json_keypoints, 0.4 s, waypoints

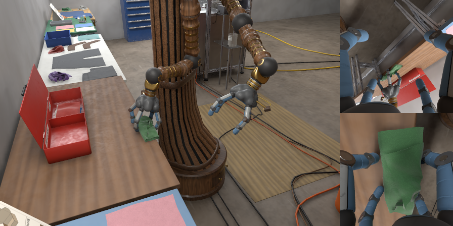R -31 -575 859, -19 -21 -96, 98 1 -20, 103, tips 0 -63 179, 60 0 178, 0 60 179, -60 0 178. L 406 -546 990, -44 -39 -81, 70 -72 -2, 160, tips 0 89 179, 90 0 179, 0 -90 179, -90 0 179. Base. Camera 643 -1505 1599, -41 76 -51, 89 46 -3
{"right": {"points": [-8.5, -550.3, 974.2, -91.2, -575.9, 870.9, 29.1, -574.1, 847.0], "thumb": [0.0, -62.7, 178.6], "index": [59.9, -0.1, 178.4], "middle": [0.2, 59.6, 178.5], "ring": [-60.0, 0.1, 178.3]}, "left": {"points": [458.6, -499.1, 1087.4, 468.7, -611.0, 988.2, 343.8, -481.9, 992.5], "thumb": [0.0, 89.4, 178.5], "index": [89.6, 0.1, 178.9], "middle": [0.0, -89.9, 178.7], "ring": [-90.1, 0.0, 179.1]}, "base": [0.0, 0.0, 0.000]}

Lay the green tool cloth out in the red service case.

{"right": {"points": [-4.3, -547.4, 973.7, -87.7, -574.1, 871.6, 31.1, -572.5, 846.4], "thumb": [0.0, -60.0, 178.7], "index": [60.2, -0.1, 178.9], "middle": [0.2, 60.1, 179.1], "ring": [-60.3, 0.0, 178.9]}, "left": {"points": [458.4, -498.9, 1087.5, 468.5, -610.8, 988.4, 343.7, -481.8, 992.6], "thumb": [0.0, 89.6, 178.5], "index": [90.2, 0.1, 178.4], "middle": [0.0, -89.4, 178.5], "ring": [-90.2, 0.0, 178.5]}, "base": [-0.1, 0.0, 0.000]}
